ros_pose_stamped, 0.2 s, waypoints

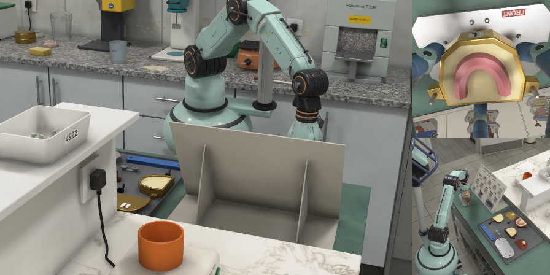R 402 427 75, -1 -1 -100, 75 66 -1, 82, tips 0 -51 147, 43 23 146, -42 23 146. Base. Camera 1974 621 741, -90 -27 -35, -30 95 3
pose: {position: {x: 0.4021, y: 0.4271, z: 0.0753}, orientation: {x: -0.410, y: -0.912, z: 0.005, w: 0.003}}
gripper: {position: 0.0825}
thumb: {thumb_x: 0.0000, thumb_y: -0.0513, thumb_z: 0.1466}
index: {index_x: 0.0430, index_y: 0.0226, index_z: 0.1464}
middle: {middle_x: -0.0420, middle_y: 0.0229, middle_z: 0.1465}
base: {forward: 0.0000, left: 0.0000, turn_left: 0.000}

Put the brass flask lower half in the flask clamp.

pose: {position: {x: 0.4027, y: 0.4262, z: 0.0613}, orientation: {x: -0.416, y: -0.909, z: 0.002, w: 0.001}}
gripper: {position: 0.0676}
thumb: {thumb_x: 0.0000, thumb_y: -0.0281, thumb_z: 0.1428}
index: {index_x: 0.0148, index_y: 0.0030, index_z: 0.1374}
middle: {middle_x: -0.0138, middle_y: 0.0058, middle_z: 0.1376}
base: {forward: -0.0004, left: 0.0005, turn_left: 0.000}
